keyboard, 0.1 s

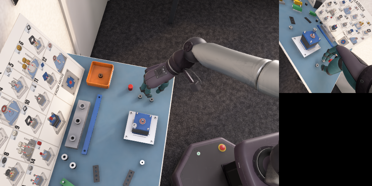R 100 839 395, 0 100 0, -96 0 -27, 17, tips 15 31 124, 24 63 125, 6 63 125, -10 40 66, -21 39 59. Base. Camera 925, 5 91 42, 100 -6 0

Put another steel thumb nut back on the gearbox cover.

> f8 s1
